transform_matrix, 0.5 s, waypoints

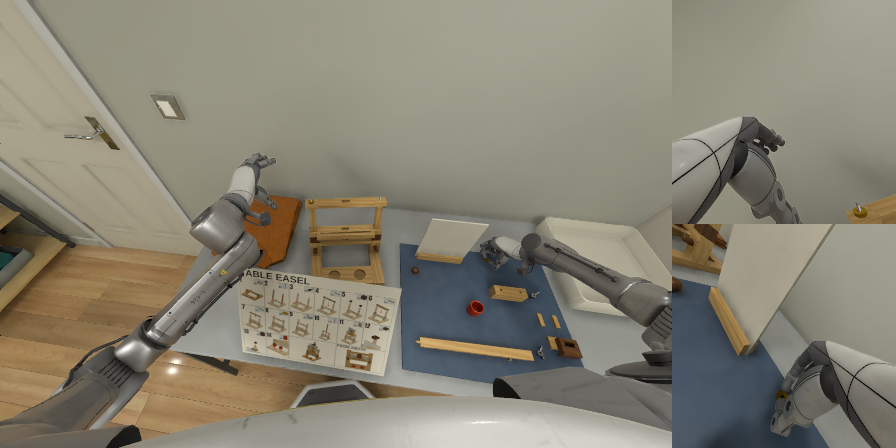R 530 -613 28, 5 2 -100, 96 27 5, 3, tips 17 37 122, 18 66 124, 7 47 76, -11 43 67. L 652 110 363, 59 -36 -72, -78 -6 -62, 104, tips 9 10 133, 25 -112 135, 6 -113 135, -11 -113 131. Base. Camera 130 -10 825, 62 -6 -78, -11 -99 0
right matrix: -0.271 0.961 0.048 0.530 0.962 0.271 0.015 -0.613 0.002 0.050 -0.999 0.028; gripper: 0.003; thumb: 0.017 0.037 0.122; index: 0.018 0.066 0.124; middle: 0.007 0.047 0.076; ring: -0.011 0.043 0.067
left matrix: -0.185 -0.784 0.593 0.652 -0.930 -0.055 -0.363 0.110 0.317 -0.619 -0.719 0.363; gripper: 0.104; thumb: 0.009 0.010 0.133; index: 0.025 -0.112 0.135; middle: 0.006 -0.113 0.135; ring: -0.011 -0.113 0.131
base: 0.000 0.000 0.000

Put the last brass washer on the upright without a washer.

right matrix: -0.336 0.942 -0.018 0.585 0.938 0.337 0.080 -0.563 0.081 0.010 -0.997 0.097; gripper: 0.000; thumb: 0.017 0.041 0.121; index: 0.019 0.060 0.122; middle: 0.007 0.047 0.072; ring: -0.011 0.045 0.063
left matrix: -0.185 -0.783 0.593 0.652 -0.930 -0.055 -0.363 0.110 0.317 -0.619 -0.718 0.363; middle: 0.007 -0.113 0.135
